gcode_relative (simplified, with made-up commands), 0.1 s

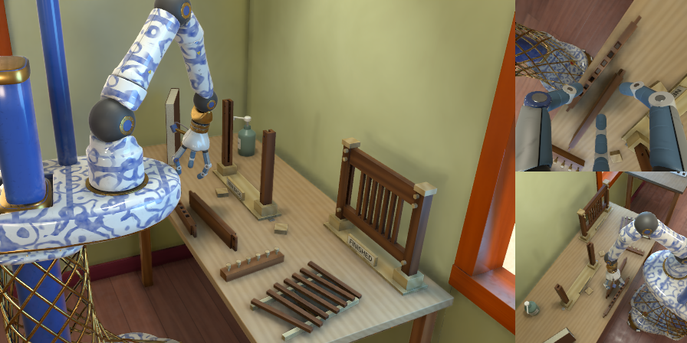R 308 269 860, -19 10 -98, 95 26 -15, 61, tips 0 -39 147, 34 19 147, -33 19 147. Base. Camera -12 -1296 1635, 30 85 -44, 95 -32 4

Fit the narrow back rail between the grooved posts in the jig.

G91 G1 X-6.3 Y2.4 Z-21.7 A-1.6 B-2.3 C-2.0 S52.6
